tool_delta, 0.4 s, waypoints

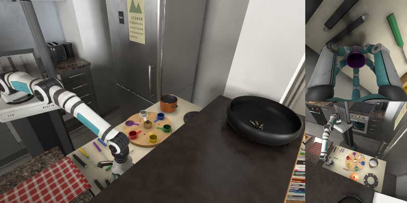R -139 771 479, 0 100 0, 72 0 69, 47, tips 0 -31 145, 29 -10 145, 19 25 145, -18 26 145, -30 -9 145. Base. Camera 809, 0 55 83, 100 0 0

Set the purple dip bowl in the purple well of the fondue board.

R521519458501499500485t500522489i473509484m481475483r518476484l528508484 B500501500
